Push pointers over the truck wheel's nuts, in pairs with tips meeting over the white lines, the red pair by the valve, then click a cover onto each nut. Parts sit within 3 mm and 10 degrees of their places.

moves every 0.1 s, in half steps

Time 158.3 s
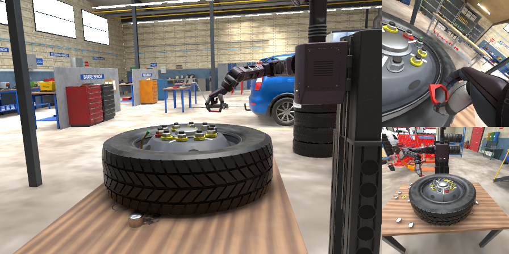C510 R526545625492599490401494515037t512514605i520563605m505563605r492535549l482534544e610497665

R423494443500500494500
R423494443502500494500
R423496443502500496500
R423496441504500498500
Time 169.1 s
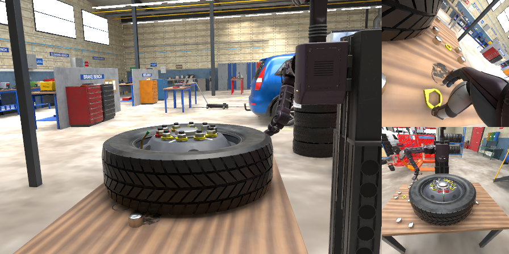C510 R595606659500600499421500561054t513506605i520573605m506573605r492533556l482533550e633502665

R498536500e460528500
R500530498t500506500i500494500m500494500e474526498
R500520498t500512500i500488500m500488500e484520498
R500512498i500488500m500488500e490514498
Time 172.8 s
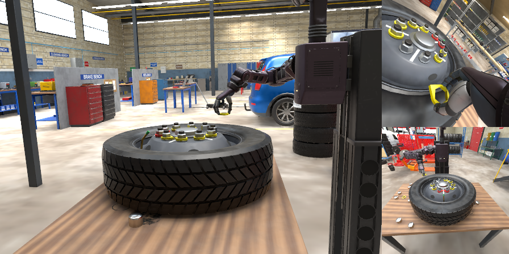C510 R536547617500600499401500486037t512513604i520563605m505563605r492535548l482535544e614509664

R439490425500478500500e406552471
R439492425500476502500e408528469
R439494427500476502500e412502469
R439494427500476502500e414494465
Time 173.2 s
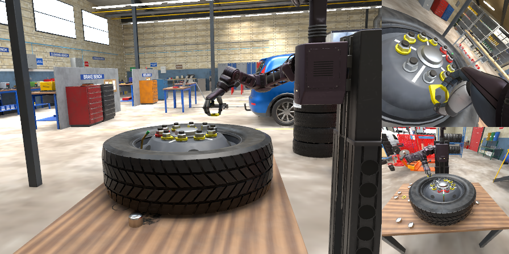C510 R525546604500600499404500472037t512513604i520563605m505563605r492535548l482535544e594516658

R445498431500478500500e424502463
R453504440500480500500e438510463
R466508456500486502500e458510470
R478510470500490502500
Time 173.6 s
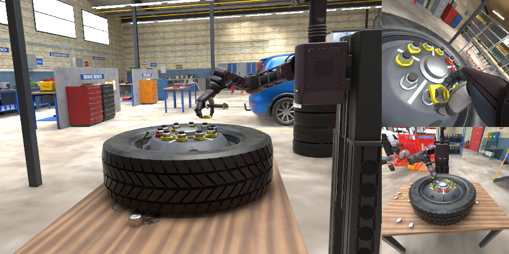C510 R515547592500600499409500458037t512513604i520563605m505563605r492535548l482535544e581517651

R490512484
R498512492
R500508496
hold
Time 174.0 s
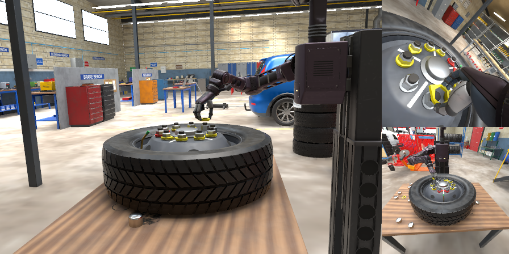C510 R514549590500600499410500457037t512513604i520563605m505563605r492535548l482535544e580518649

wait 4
R504498498
hold
hold
R502500498
hold
hold
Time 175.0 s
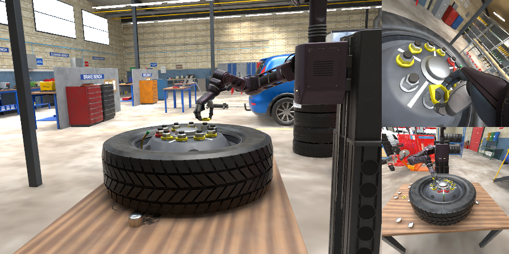C510 R514549590500600499410500457037t512513604i520563605m505563605r492535548l482535544e580519649

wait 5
R500508498500498500500t500511498i500494499m500494498r500501499
R498516496500496500500t501513498i500493499m500493498
R498520496t501514498l500500499
R498518496
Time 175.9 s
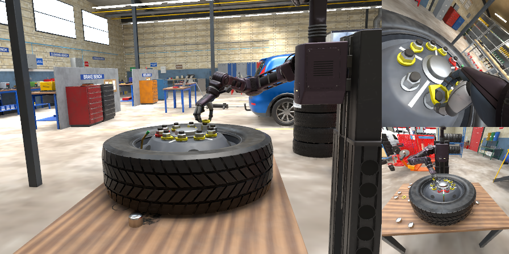C510 R514552590500600499411500455037t512514604i520563605m506563605r492536548l482535544e580520649

R500518498
R502518498t501513498
R502522498r499500499
R502522498
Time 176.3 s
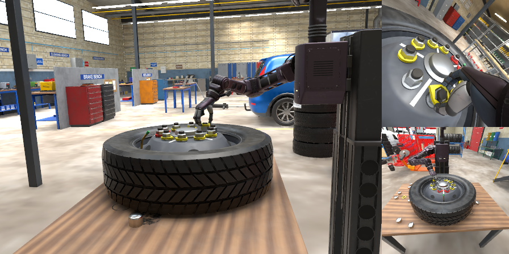C510 R514556590500600499411500455037t512514604i520563605m506563605r492536547l482535543e581522649

R502522498
R502520498
R502518498
R500514498
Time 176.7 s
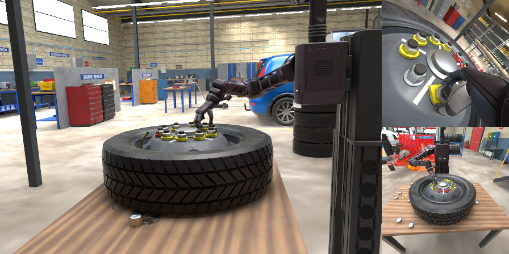C510 R514560590500600499411500455037t512514604i520563605m506563605r491536547l481535543e582523648

hold
hold
R502500498t501510499i499495499m500495499
R502498498t500503500i500498500m500498500
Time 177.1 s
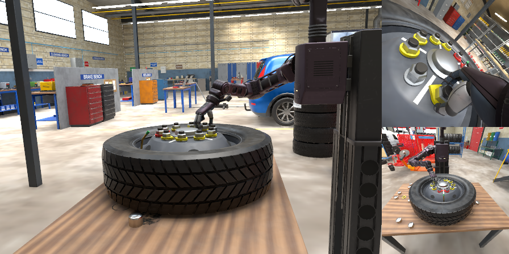C510 R514561590500600499411500455037t512514604i520563605m506563605r491536547l481535543e582524648

Rt500499500i500501500m500501500
Rt500497500i500503500m500503500
Rt500495500i500505500m500505500
Rt500494500i500507500m500507500r500500503l500500502
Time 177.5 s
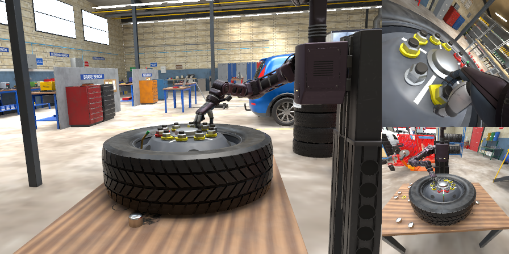C510 R514561590500600499411500455045t512509605i520567605m506567605r491536547l481535543e582524648

R500498498t500497500m500505500r500499503l500499503
Ri500503500r500498506l501498505
Rr500500504l501499503
R500490498r500500503l500500503
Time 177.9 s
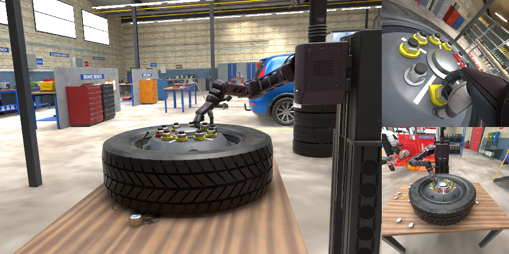C510 R514561590500600499411500455051t512507604i520571605m506571605r491535553l482533548e582524648

R502478498t501501500r500500502l500500501
R502460504l500500501
R504444512502504500500l501500501
R506444538502514500500r500500501
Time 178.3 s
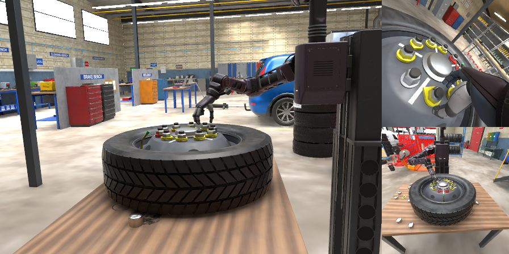C510 R514552592500600500410500457051t513508604i520571605m506571605r491534554l482533549e581520650

R511454572500526500500
R515470600500536500500t500498500i500502500m500502500l500500501
R517480610500538500500
R515486608502538500500t500498500
